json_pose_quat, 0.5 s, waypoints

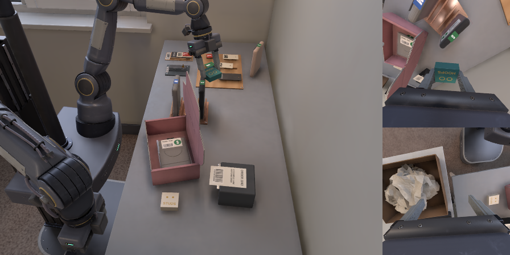R 342 -464 202, 0 0 -100, 0 100 0, 110. L 527 194 246, 27 -26 -93, 71 71 1, 54. Base. Camera 612 -760 876, -11 72 -69, 99 16 0
{"right": {"position": [0.342, -0.464, 0.202], "rotation": [0.001, 0.000, -1.000, -0.001], "gripper": 0.110}, "left": {"position": [0.527, 0.194, 0.246], "rotation": [0.179, 0.376, 0.906, -0.070], "gripper": 0.054}, "base": [0.000, 0.000, 0.000]}

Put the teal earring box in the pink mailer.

{"right": {"rotation": [0.001, 0.000, -1.000, 0.000]}, "left": {"position": [0.412, 0.163, 0.253], "rotation": [0.168, 0.462, 0.866, -0.088], "gripper": 0.053}}
